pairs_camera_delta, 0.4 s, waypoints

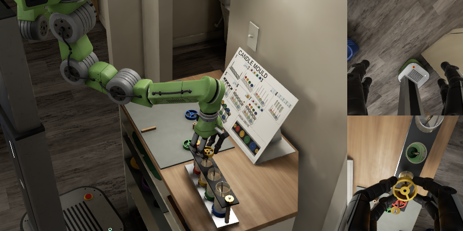R 115 120 1533, 1 78 62, -78 40 -48, 26, tips 19 -21 146, 18 21 146, -18 21 146, -18 -22 146. L -459 -497 2191, -1 79 61, 95 20 -25, 126, tips 18 74 147, 18 -74 147, -18 -74 147, -18 74 147. Base. Camera 1200, 0 -79 -61

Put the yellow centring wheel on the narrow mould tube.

R: position x=+1 y=+19 z=+10 rotation rx=-0.1 ry=+0.2 rz=-0.2 grip=-15 thumb thumb_x=-1 thumb_y=+9 thumb_z=-4 index index_x=+0 index_y=-13 index_z=-4 middle middle_x=+1 middle_y=-13 middle_z=-4 ring ring_x=+1 ring_y=+14 ring_z=-5 | L: position x=+0 y=+0 z=+0 | base forward=+0 left=+0 turn_left=+0.0
